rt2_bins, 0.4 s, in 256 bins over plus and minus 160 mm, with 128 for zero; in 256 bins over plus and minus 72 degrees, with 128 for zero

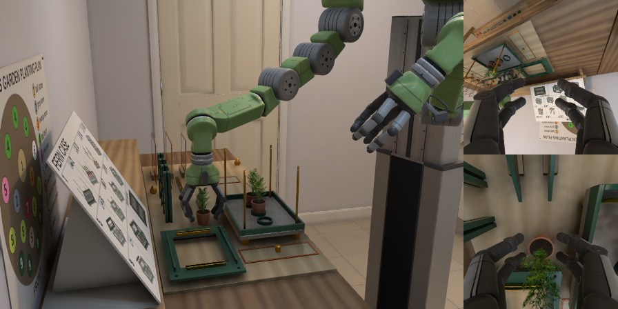R 658 -80 42, 0 0 -100, -96 26 0, 52, tips 18 -34 147, 18 34 147, -18 34 147, -18 -34 147. L 500 353 335, 50 -41 -76, 64 77 0, 52, tips 18 34 147, 18 -33 146, -18 -33 146, -18 34 146. Base. Camera 1162 1003 550, -46 -84 -27, -87 48 -1

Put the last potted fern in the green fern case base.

0 128 128 128 128 128 128 190 128 138 128 128 119 128 128 120 128 128 138 128 128 128 128 128 128 128 150 128 128 128 128 128 128 128 128 128 128 128 128 128 128 128
